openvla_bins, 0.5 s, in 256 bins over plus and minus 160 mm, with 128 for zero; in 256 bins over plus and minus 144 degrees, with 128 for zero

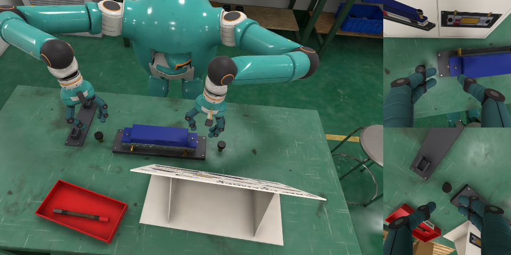R -317 -20 784, 8 70 71, 78 -49 39, 42, tips 0 -30 145, 12 29 147, -12 29 147. L 36 5 784, -16 61 77, -97 -24 -1, 39, tips 0 28 145, 12 -28 146, -12 -28 146. Base. Camera 757, 6 -59 -81

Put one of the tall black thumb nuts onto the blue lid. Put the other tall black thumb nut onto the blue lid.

127 139 142 134 123 132 84 128 128 128 128 128 128 128 128 128 179 143 144 134 111 98 85 128 128 128 128 128 128 128 128 128 128 128 128
